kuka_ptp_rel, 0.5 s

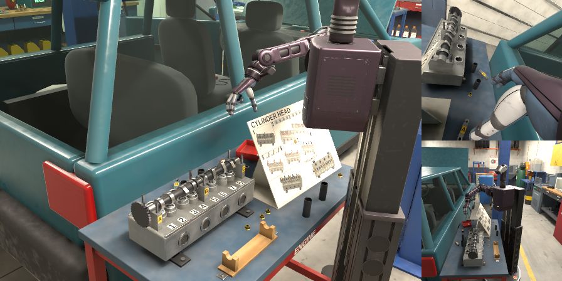R joints 93 103 -108 133 94 -44 0, 311 -268 1051, -15 21 -97, 87 49 -3, 80, tips 12 -7 104, 20 86 105, 6 86 105, -8 34 56, -18 32 50. Torso joints 775. Base. Camera 206 1114 1559, 14 -90 -41, -99 -17 2

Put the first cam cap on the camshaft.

PTP_REL {A1 -12.82, A2 -14.22, A3 -14.75, A4 -16.11, A5 17.14, A6 24.90, A7 -29.51}
